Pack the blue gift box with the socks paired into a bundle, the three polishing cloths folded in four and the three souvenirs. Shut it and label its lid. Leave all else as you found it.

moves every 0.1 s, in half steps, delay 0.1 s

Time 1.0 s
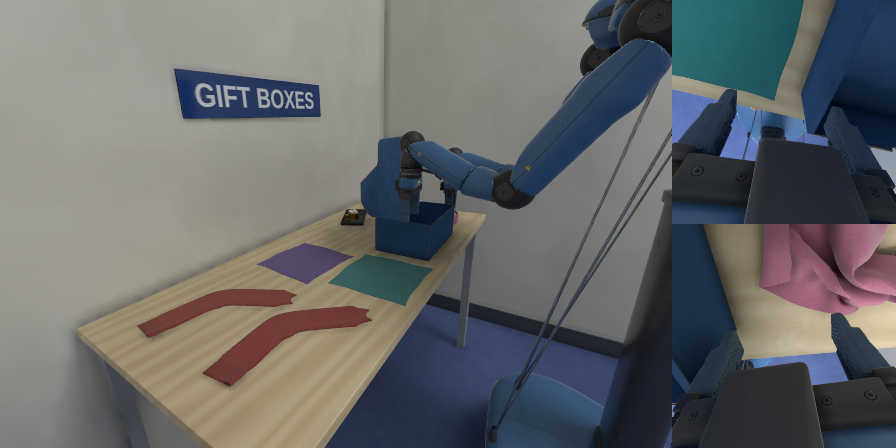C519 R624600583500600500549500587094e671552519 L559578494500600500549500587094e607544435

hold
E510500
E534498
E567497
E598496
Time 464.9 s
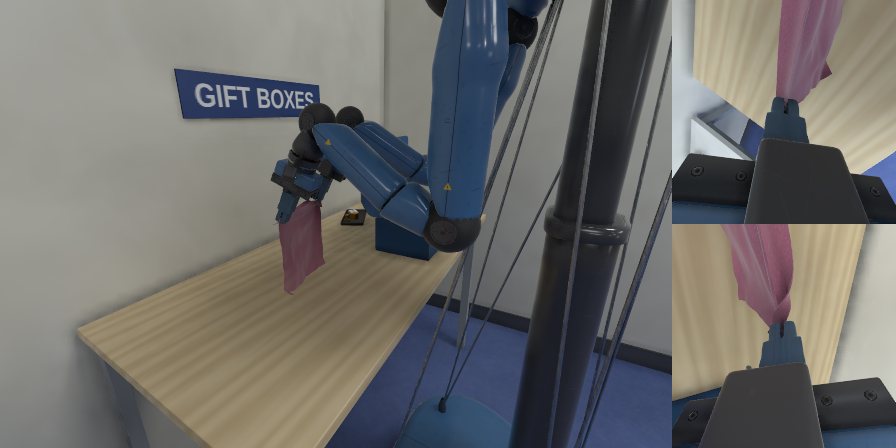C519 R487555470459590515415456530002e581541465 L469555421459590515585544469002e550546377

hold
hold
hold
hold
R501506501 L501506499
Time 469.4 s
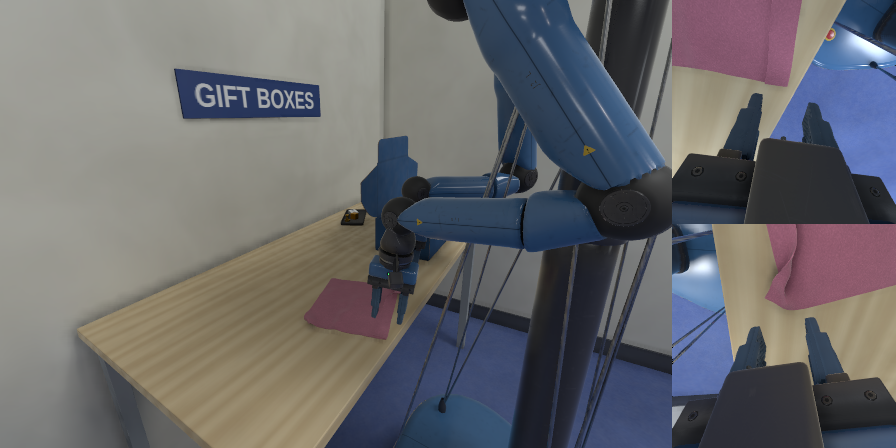C519 R547605453490599503407489534043e630543472 L526605396490599504593510466044e588527341

hold
hold
hold
R476506505498498496500 L480506512500500497500
R452514510497498494500 L458516524500498494500
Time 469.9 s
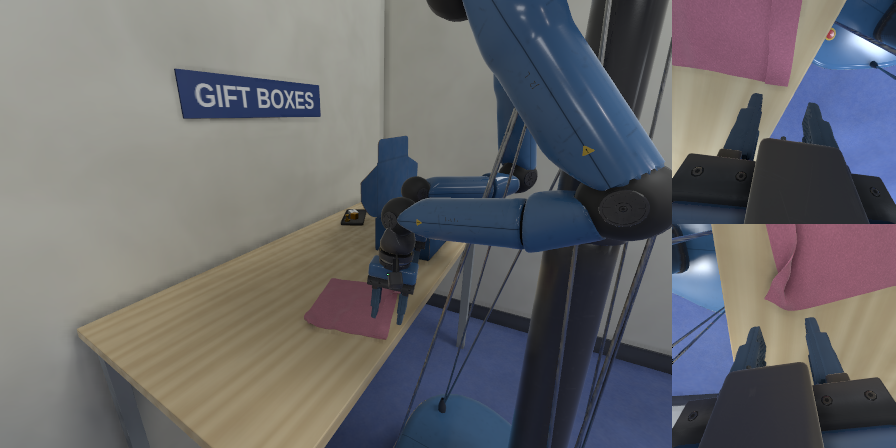C519 R547605453490599504407489534043e630543472 L526605396490599503593510466044e588528341

R434520514496498493500 L443520531500498492500
R427522516494498494500 L437522534500500492500
R427522516496500496500 L437522534501498493500
R434520514497500494500 L443520531501498493500
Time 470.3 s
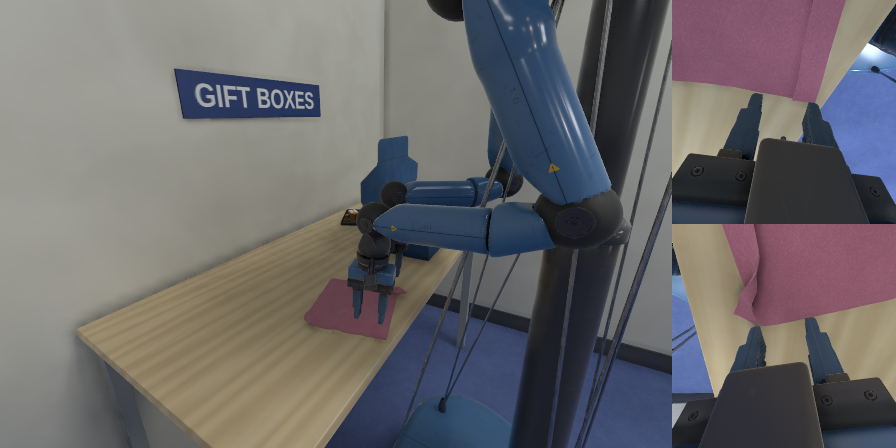C519 R536609455494600501406494533043e616546467 L517608401495600503594506467044e582536354

R445516511497498494500 L454516525498500493500
R458512510496498496500 L464512521500498494500
R478506506 L480506512
L494502503
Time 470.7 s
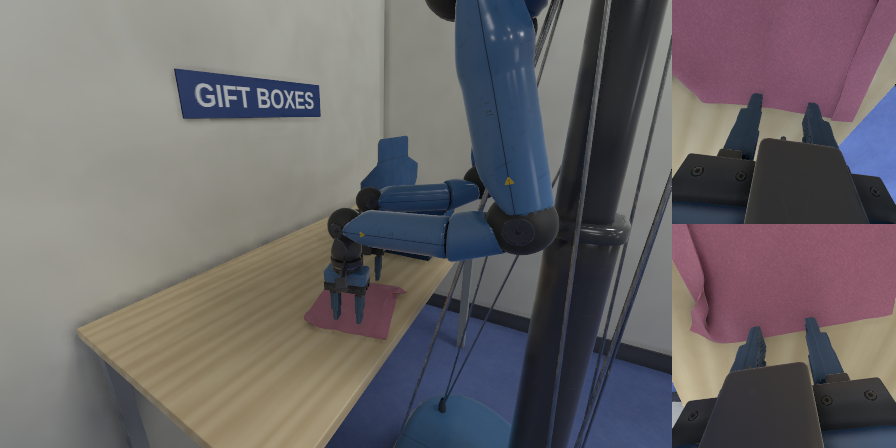C519 R521613458499600497405500532043e601545466 L504613408501600503595500468044e571542364

hold
R501498499
hold
hold
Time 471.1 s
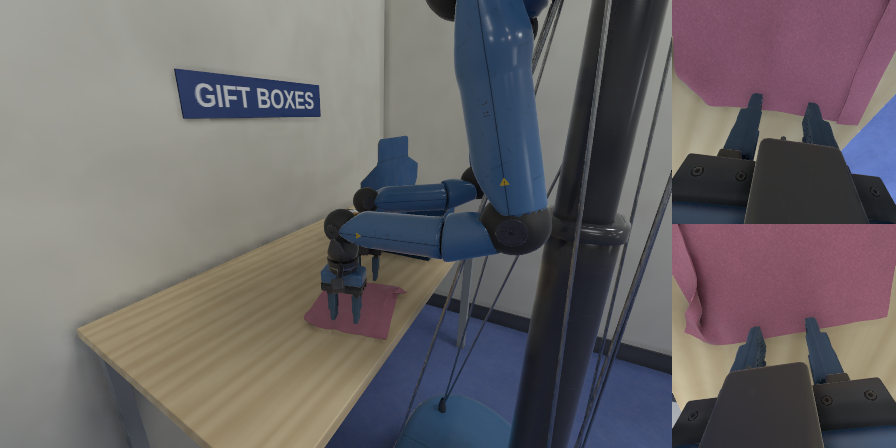C519 R521613458499600497405500532043e600545466 L504613409501600504595500468044e570542365

R500508500 L500506500
R500514500 L500514500
R500518500 L500518500
R500518500 L500516500
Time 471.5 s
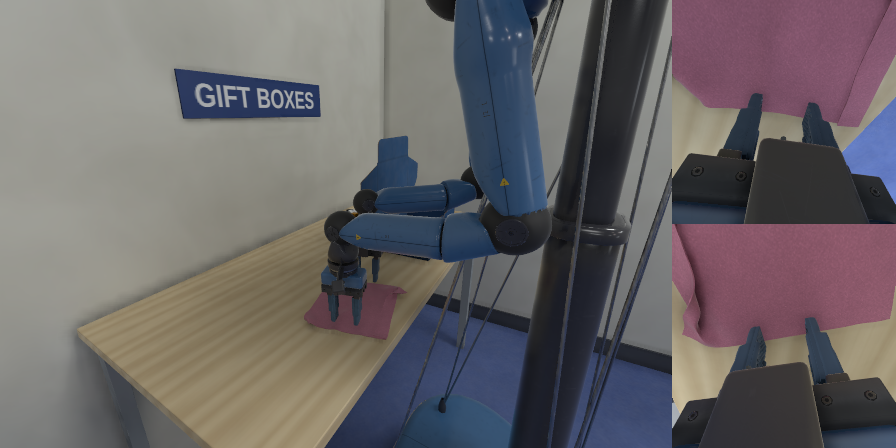C519 R521615458499600497405500532043e600545466 L504614408501600504595500468044e570542365

R500516500 L500516500
R500512500 L500514500
R500510500 L500510500
R500508500 L500508500
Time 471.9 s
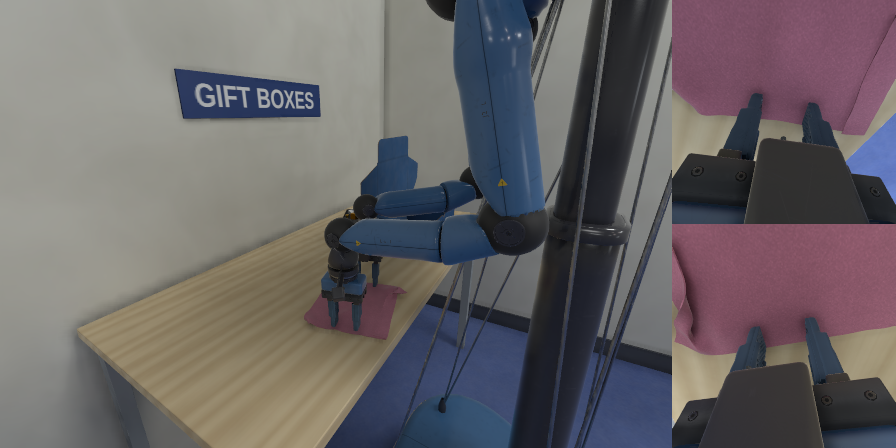C519 R521619458499600497405500532043e600545466 L504619409501600504595500468044e569542365

R500506500 L500506500
hold
hold
R500506500500500500492 L500506500499500499490
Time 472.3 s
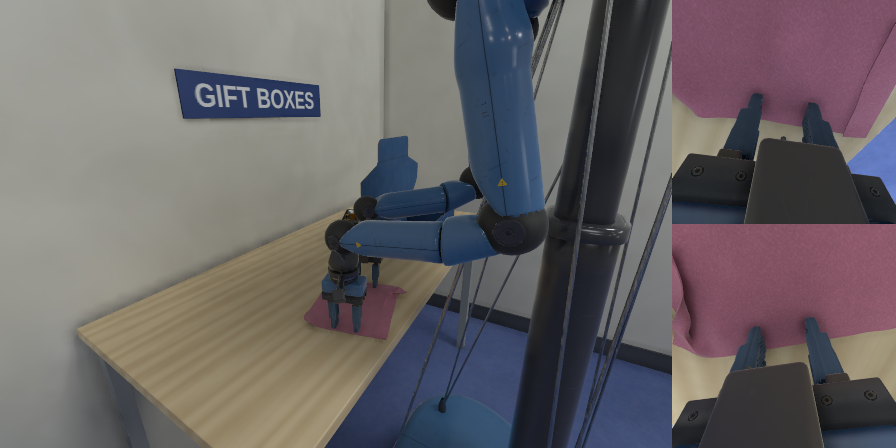C519 R521619458498600497405500532043e599545466 L504619409501600504595500468044e569542365

L500506500499500499490
L500504500500500500490
hold
hold
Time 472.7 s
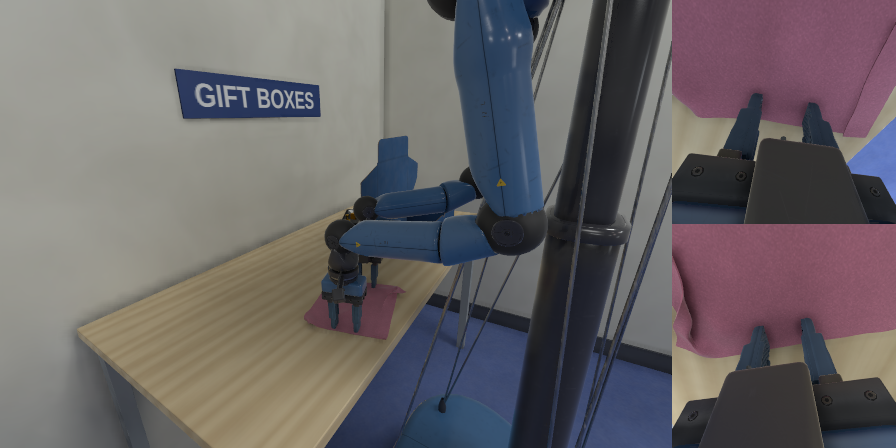C519 R521619458499600497405500532036e599545466 L504619409501600503595500468040e569543365

hold
R500506500500500500492 L500504500501500499494
hold
hold
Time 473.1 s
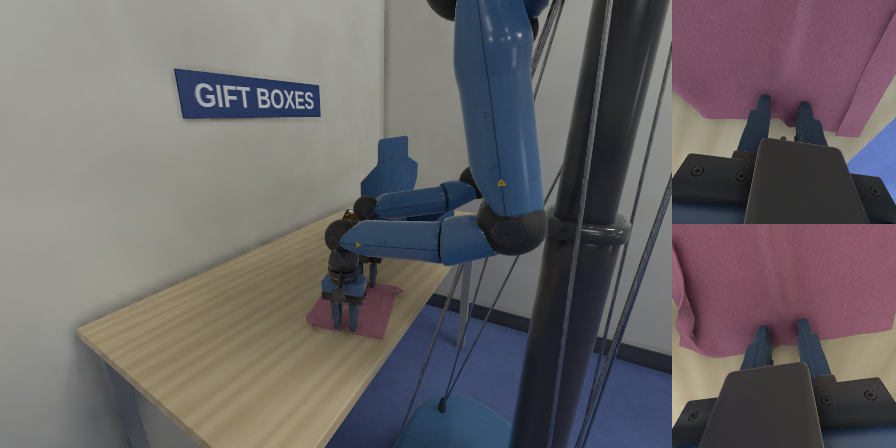C519 R521619458499600497405500532028e599545466 L504619409501600503595500468029e569543365

hold
R500506500499500499492 L500504500500500500492
hold
hold
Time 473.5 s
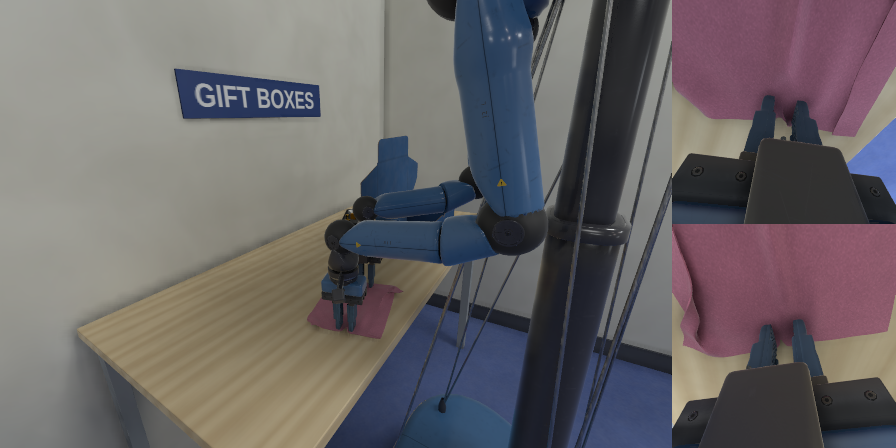C519 R520619458499600497405500532020e599545466 L504619409501600503595500468021e569543365

hold
R503504500500500500493 L500504500500500500492
hold
hold
hold
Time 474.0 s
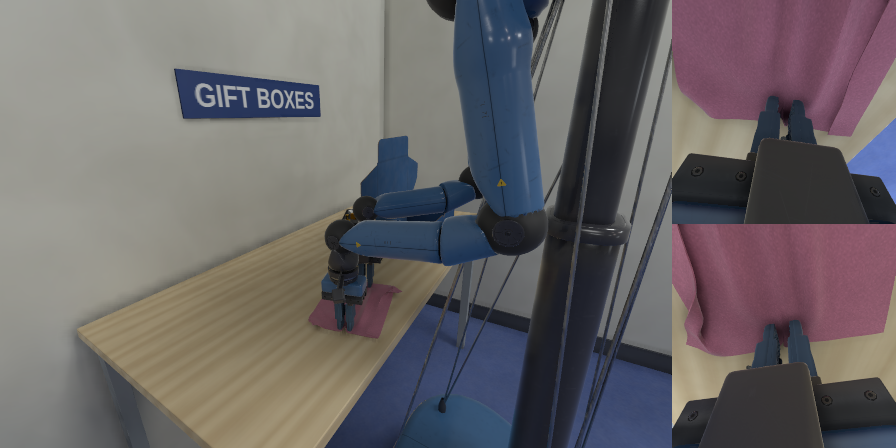C519 R520619458499600497405500532013e599545466 L504619409501600503595500468013e569543365

R501506501500500500493 L501504499500500500493
R501504501500500500493 L500504500500500500493
hold
R501504501500500500495 L501504499
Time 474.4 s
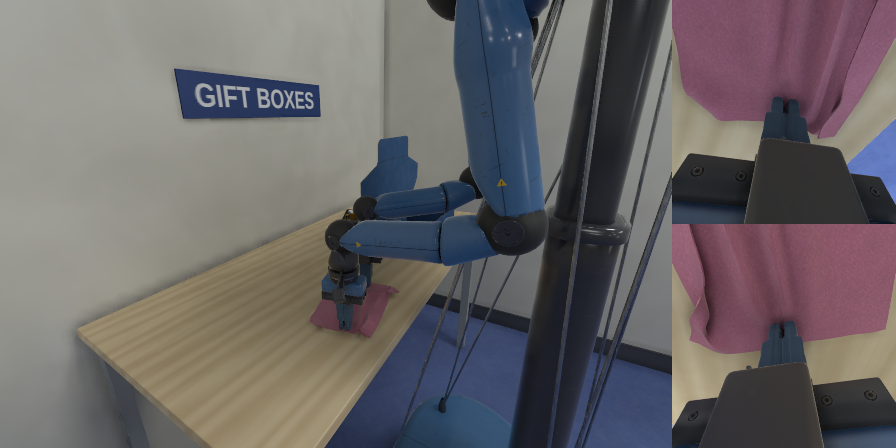C519 R520619458499600497405500532003e599545466 L504619409501600503595501468004e569542365

hold
hold
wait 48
R497486500 L494486497
R493468499 L489468497
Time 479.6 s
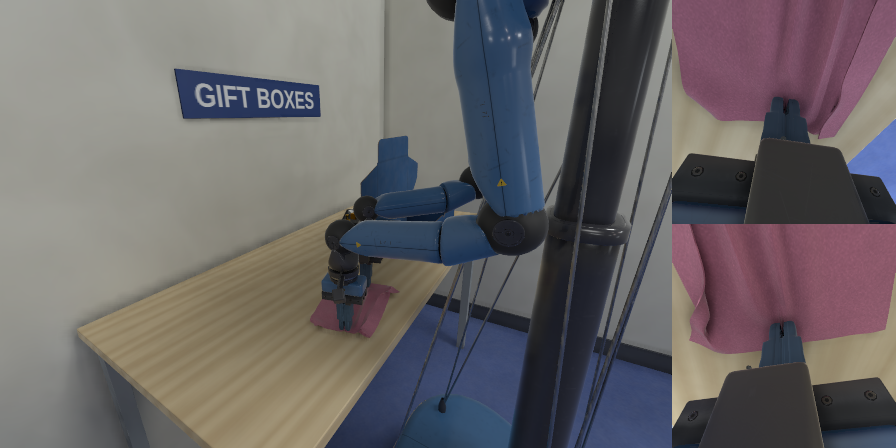C519 R520619458498600496405500532002e599545466 L504619409501600504595501468004e569542365

R489456500 L484456496499500499495
R487452499 L484450496
R486452498 L487452496
R484456496501498499500 L489456495500498500500
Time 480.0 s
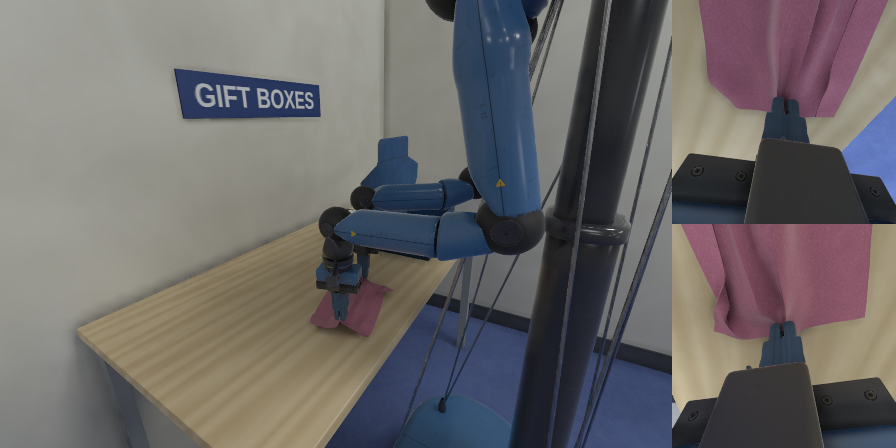C519 R518611458498600496405500532002e598545466 L501611408501600503595500468003e569543366

R476460494500484500500 L493460493500486500500
R466462492499470501500 L496464493499472501500
R456466488500466500500 L498466493499466501500
R443466484501466501500 L498466493500464503500
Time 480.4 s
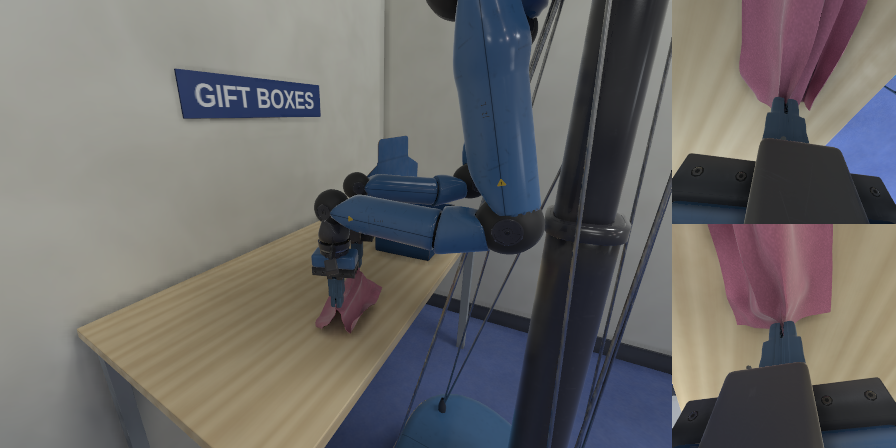C519 R514603457498600496403499524002e593544465 L499602407501600503597500475002e569543367

R433466480500464503500 L500466492500464503500
R429466479500464503500 L503468491499464501500
R423468479500464503500 L503470491499464501500
R422468478499464501500 L503470491500464503500
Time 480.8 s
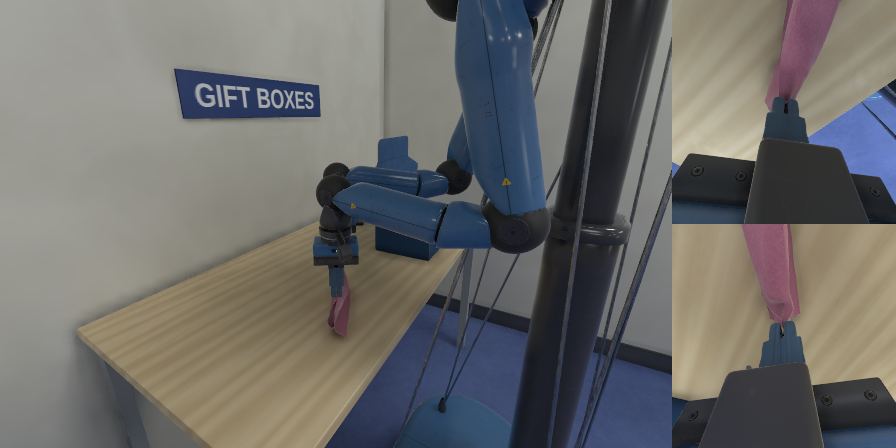C519 R499594453499600496400498494002e579540463 L499594405498600503600502506002e571542366

R423470479499464501500 L501472493501464501500
R426472479499466504500 L501474493500466500500
R430476481499466504500 L501476493499466501500
R437478482500464503500 L503478494499464501500
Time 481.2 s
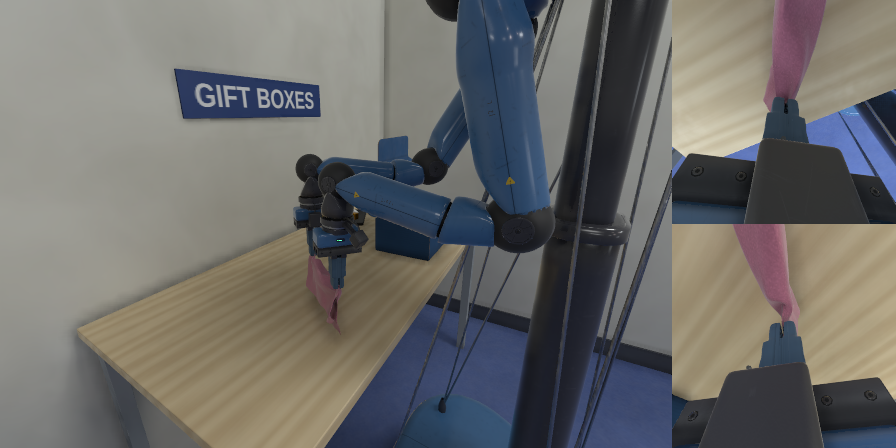C519 R484589449499600495405497470002e562532461 L499588404496600502595503530002e572542366

R449480484500464503500 L503482494499464501500
R460484490500468503500 L501486496500468503500
R477490495500480503500 L503492497501480501500
L501498499500492500500
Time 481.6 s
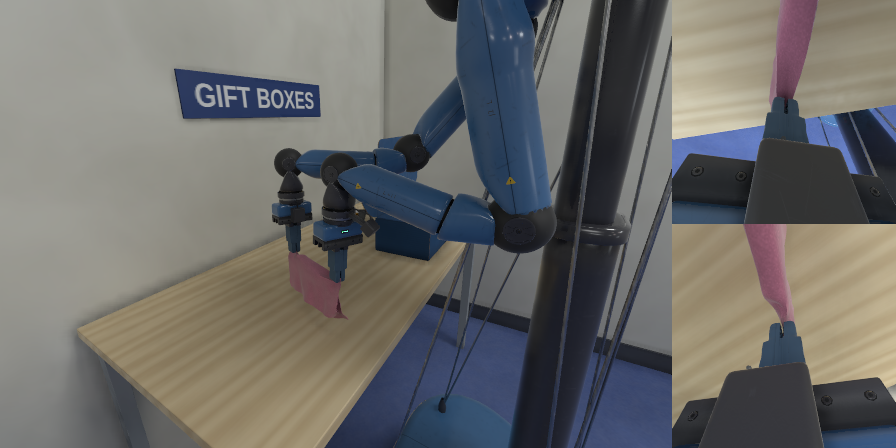C519 R470584445499600494417496444002e550522459 L500584402494600500583505556002e572542365

hold
hold
hold
hold
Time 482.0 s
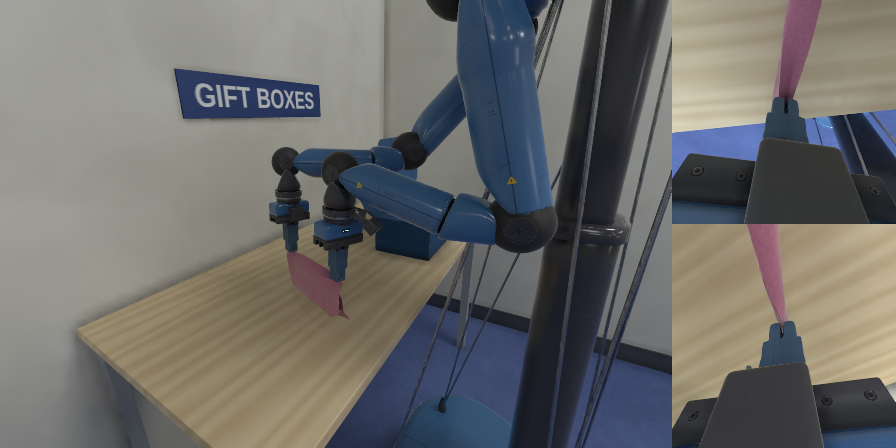C519 R469583445498600494419495441002e549522459 L500583402494600500581505559002e572542365

hold
hold
hold
hold
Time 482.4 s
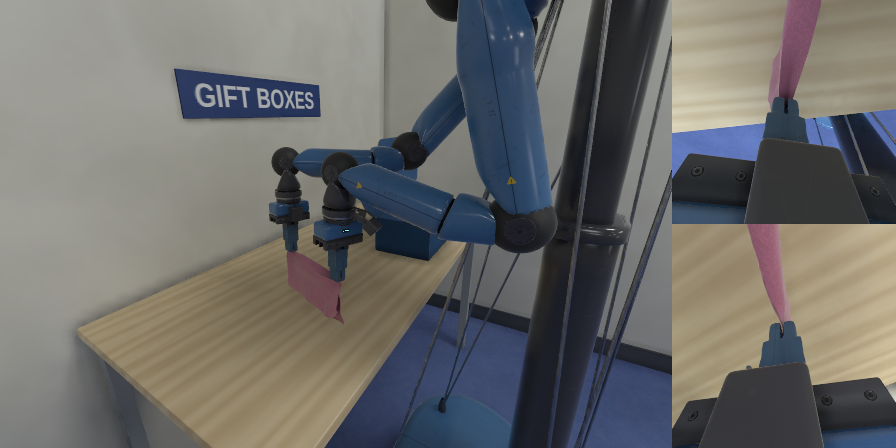C519 R469583445498600494419495441002e549522459 L500584402494600500581505559002e572542365

hold
hold
hold
hold
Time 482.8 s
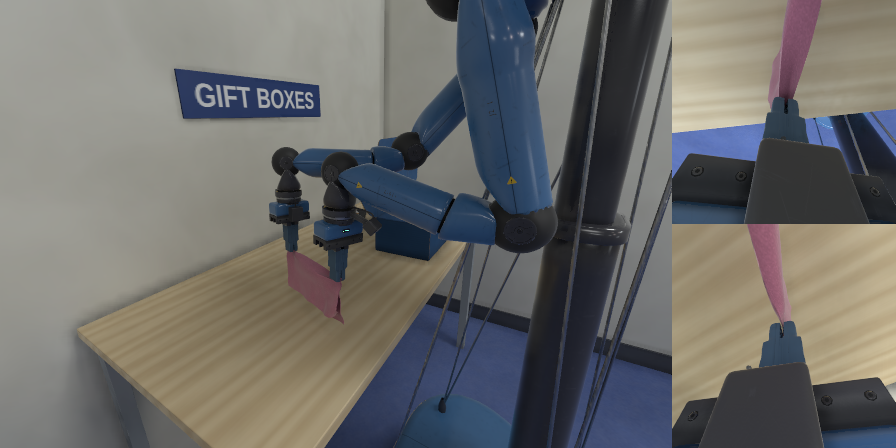C519 R469583445498600494419495441002e549522459 L500583402494600500581505559002e572542365

hold
hold
hold
hold
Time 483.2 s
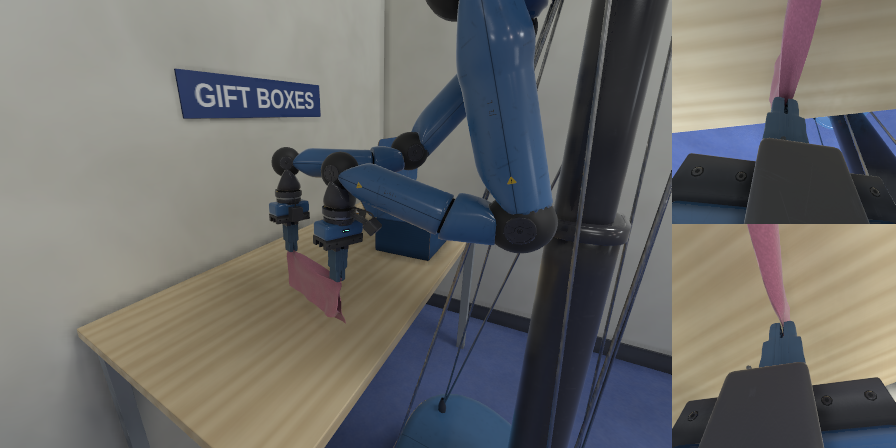C519 R469583445498600494419495441002e549522459 L500583402494600500581505559002e572542365

hold
R514450538 L515448536512500508500
R524412564 L524410564523500516500
R504460528 L504460528
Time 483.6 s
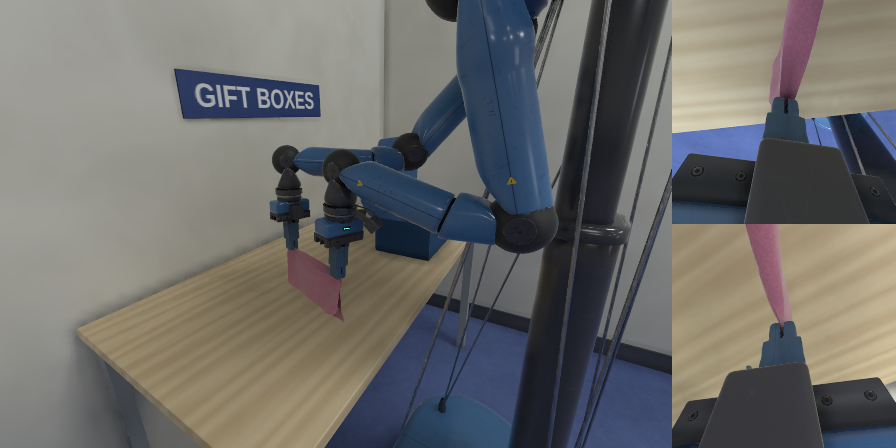C519 R469582445498600494419495441002e551523460 L500582403493600501581505559002e573541364

R472532474 L472532474
R453562445 L453564445497500497500
R471536467 L471538464
R509480514 L510482512499500501500
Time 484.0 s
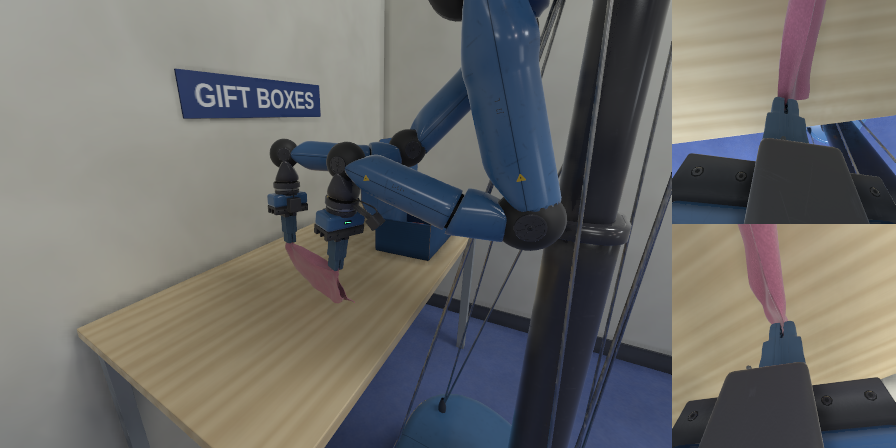C519 R467580446499600494419496441002e546519459 L497580404488599510581504559002e575541366

R539440551 L541440550502500504500
R548446548 L546446547
R518516495 L515516493493500493500
R485574447 L483576445486498486500
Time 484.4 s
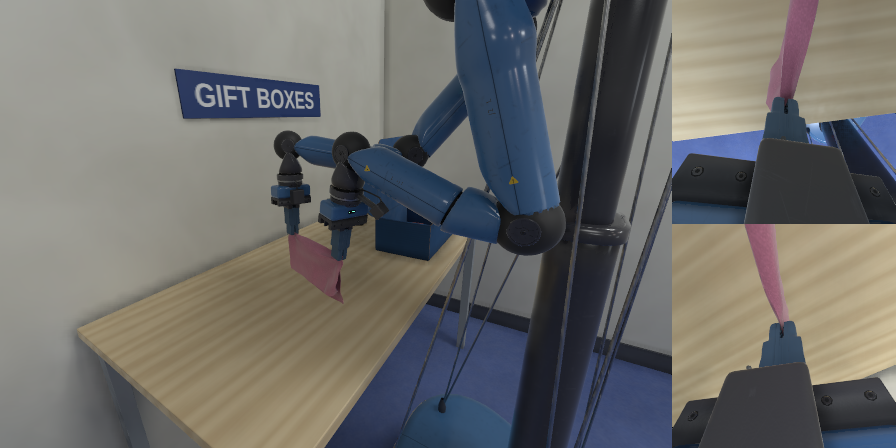C519 R471573452497600494419494442002e552524462 L502573410486598510581506559002e573541361

R479562452 L478562451490498490500
R485522481 L487522479
hold
hold
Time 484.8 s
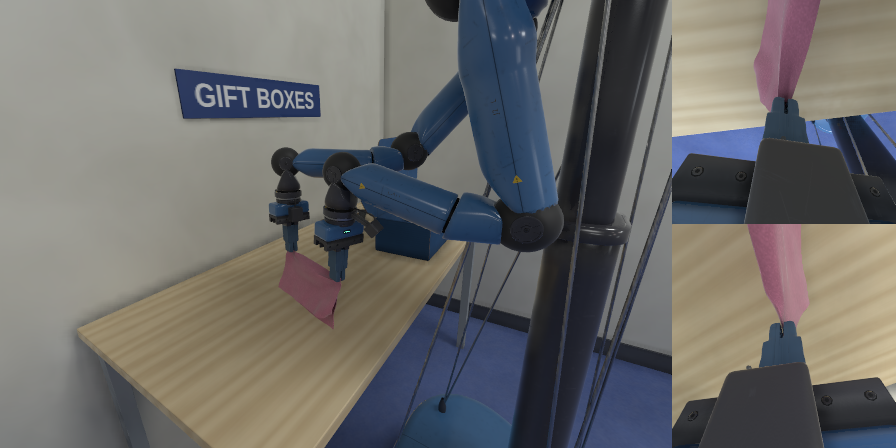C519 R469584444498600495419495441002e549522459 L499584402492600503581504559002e574541365

R507496504
hold
hold
hold
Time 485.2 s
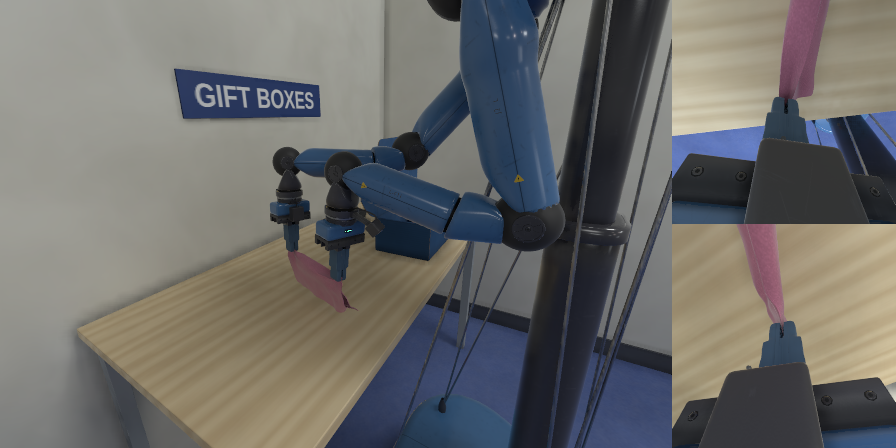C519 R470583445498600494419495441002e550522459 L500583403491600503581505559002e574541365

R494500497 L497502497
R494500497 L497502497
L499500499
hold
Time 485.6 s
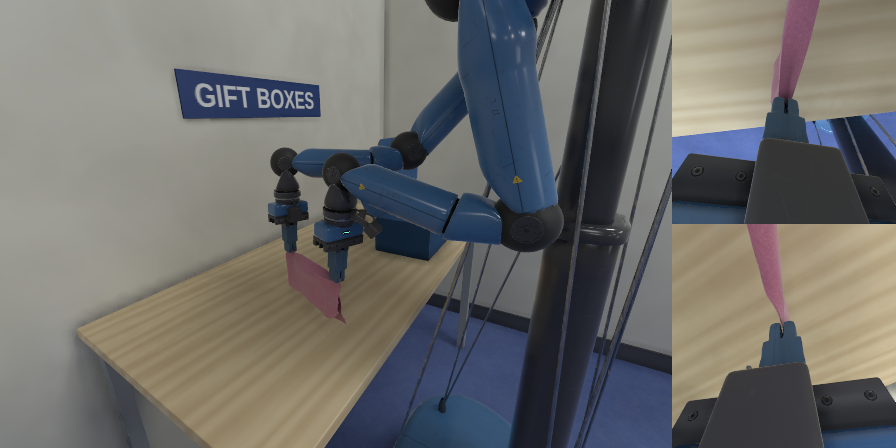C519 R468584444498600494419495441002e549521458 L499584402492600503581505559002e574541365

hold
hold
hold
hold
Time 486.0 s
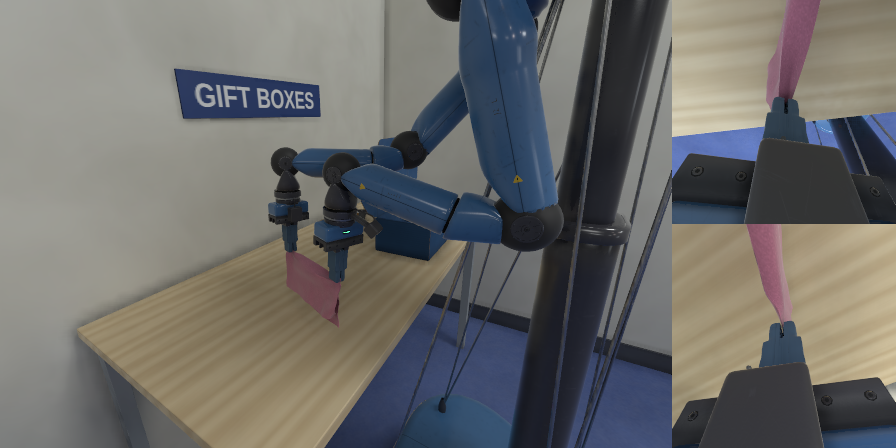C519 R468584444498600494419495441002e549521458 L499584402492600503581505559002e574541365

hold
hold
hold
hold
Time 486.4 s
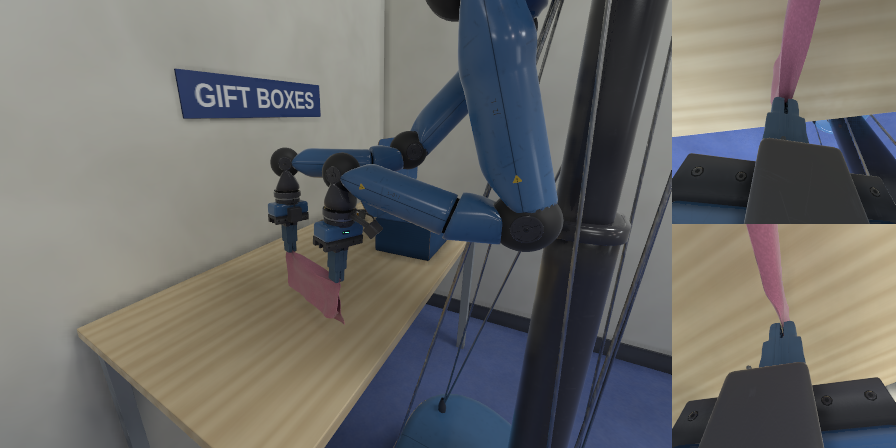C519 R468584444498600494419495441002e549521458 L499584402492600503581505559002e574541365

hold
hold
hold
hold
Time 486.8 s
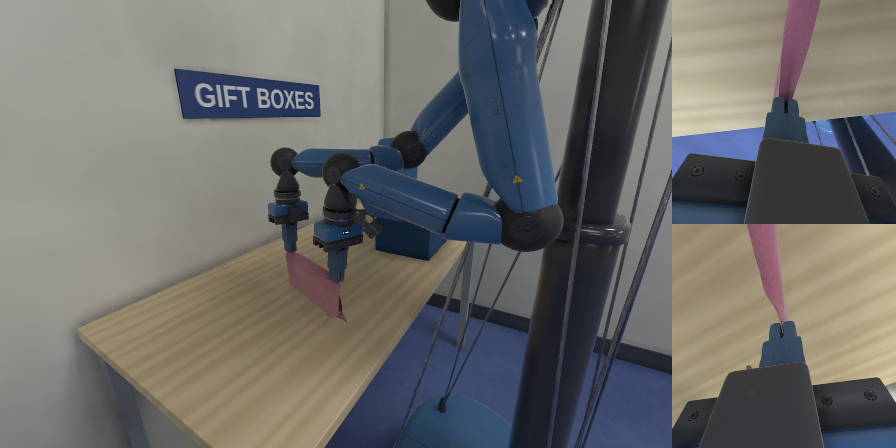C519 R468584444498600494419495441002e549521458 L499584402492600503581505559002e574541365

hold
hold
hold
hold
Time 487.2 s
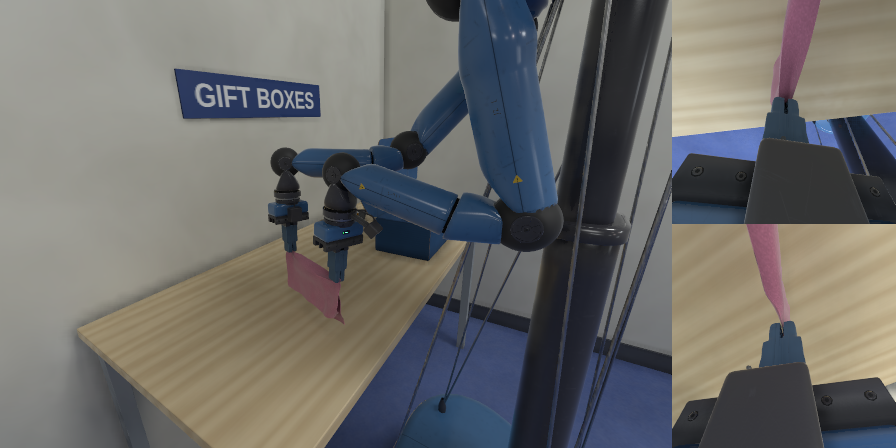C519 R468584444498600494419495441002e549521458 L499584402492600503581505559002e574541365

hold
hold
hold
hold
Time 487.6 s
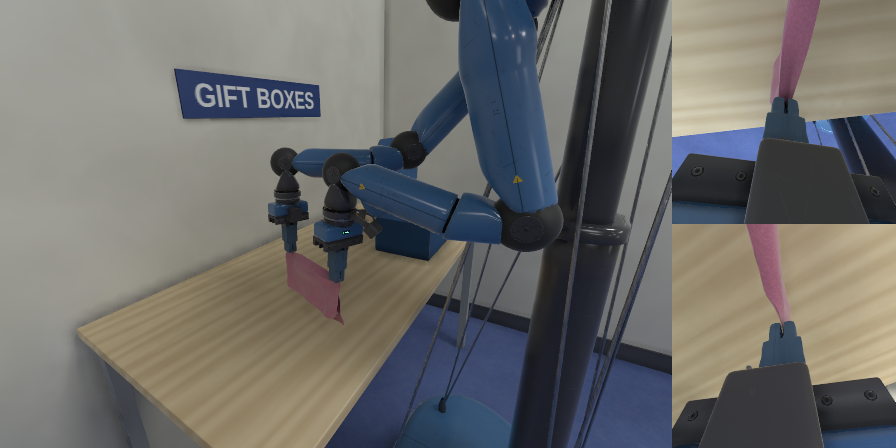C519 R468584444498600494419495441002e549521458 L499584402492600503581505559002e574541365

hold
hold
R512518508500500503500 L512518508494500500500
R523536516499500507500 L523536516490500499500
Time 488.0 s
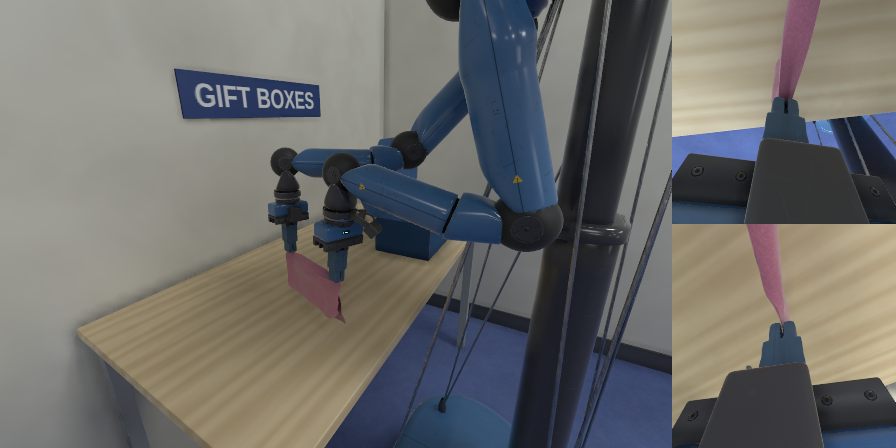C519 R468584444498600494419495441002e549521458 L499584402492600503581505559002e574541365

R530546523499500510500 L530544520489500500500
R532544525500500508500 L533544523489498500500
R535542525499500507500 L535542525493498502500
R533538526497500506500 L535536525496500504500
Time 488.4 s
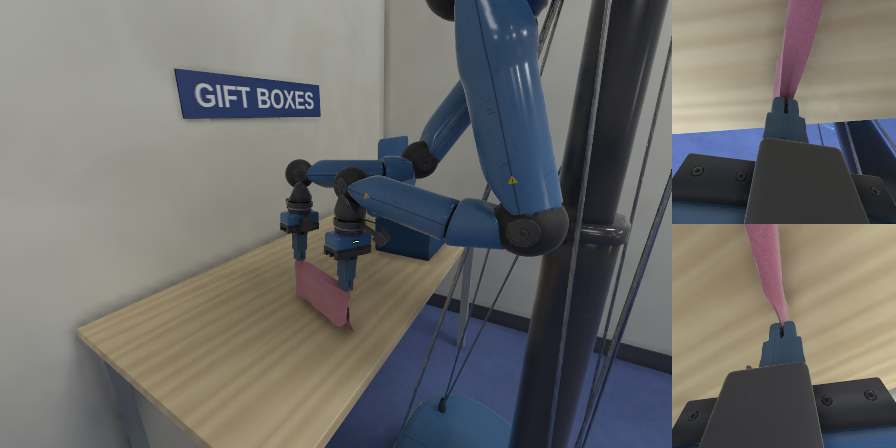C519 R474593449492600494419490442002e558529461 L505593406491599494580510558002e572541359

R535536527497500506500 L536534526496500504500
R536532526497500506500 L536532526497500503500
R536530526497498506500 L536530526499500504500
R535530527496500504500 L539530526497500506500
